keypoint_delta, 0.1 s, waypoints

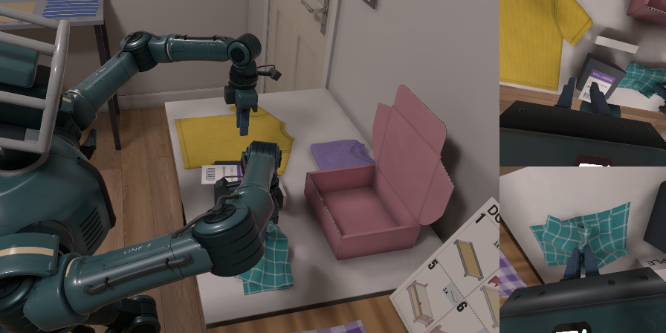R 46 763 742, 0 100 -2, -23 2 97, 9. L 2 653 1005, 0 100 -1, 22 0 -97, 29. Base. Camera 830, 2 61 79, 100 -3 0

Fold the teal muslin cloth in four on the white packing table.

R500480502498500510502500492 L500500499499500501499500501 B500500500
